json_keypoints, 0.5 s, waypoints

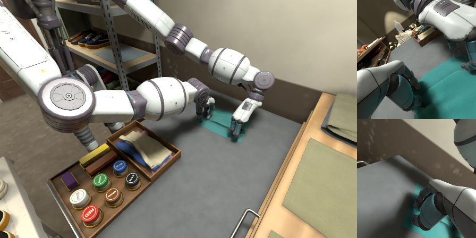R 556 263 22, 0 -1 -100, 19 98 -1, 20, tips 21 38 153, 30 78 155, 6 78 154. L 738 243 22, 1 -2 -100, 18 98 -2, 20, tips 21 -38 153, 30 -78 155, 6 -78 154. Base. Camera 804 -412 606, -39 66 -64, 87 50 -2
{"right": {"points": [556.2, 264.0, 142.2, 552.4, 243.6, 22.4, 560.0, 282.9, 22.1], "thumb": [21.4, 37.5, 153.1], "index": [29.6, 77.6, 154.7], "middle": [5.9, 78.2, 153.9]}, "left": {"points": [736.5, 246.0, 141.6, 741.6, 263.0, 21.3, 734.4, 223.8, 22.0], "thumb": [21.4, -38.0, 153.2], "index": [29.9, -77.9, 154.8], "middle": [5.6, -78.5, 154.2]}, "base": [0.0, 0.0, 0.000]}

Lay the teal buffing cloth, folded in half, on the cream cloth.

{"right": {"points": [556.1, 264.3, 137.7, 552.0, 243.0, 17.9, 559.8, 283.0, 17.5], "thumb": [21.3, 37.8, 153.0], "index": [30.2, 79.0, 154.9], "middle": [5.9, 78.1, 153.9]}, "left": {"points": [736.4, 247.1, 137.1, 741.5, 264.5, 16.8, 734.0, 224.0, 17.6], "thumb": [21.4, -37.0, 153.2], "index": [29.8, -78.1, 154.8], "middle": [5.6, -78.7, 154.3]}, "base": [0.0, 0.1, 0.000]}
